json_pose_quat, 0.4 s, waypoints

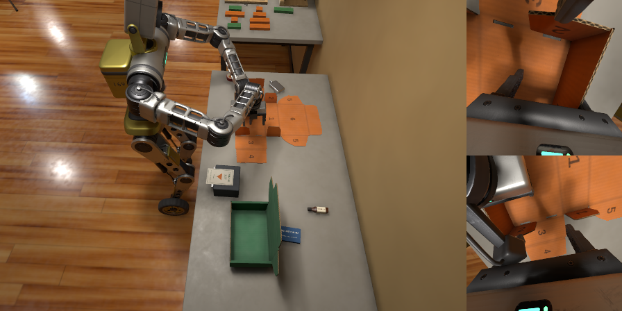R 476 -77 106, 10 0 -100, 99 -3 10, 82. L 426 3 15, 2 -21 -98, -100 2 -2, 80. Base. Camera 348 -908 1117, 2 54 -84, 100 -2 1
{"right": {"position": [0.476, -0.077, 0.106], "rotation": [0.035, 0.715, 0.697, 0.034], "gripper": 0.082}, "left": {"position": [0.426, 0.003, 0.015], "rotation": [0.067, 0.697, -0.709, 0.079], "gripper": 0.080}, "base": [0.000, 0.000, 0.000]}

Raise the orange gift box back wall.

{"right": {"position": [0.562, -0.079, 0.106], "rotation": [0.022, 0.716, 0.698, 0.023]}, "left": {"position": [0.425, 0.003, 0.001], "rotation": [0.084, 0.695, -0.711, 0.063]}}
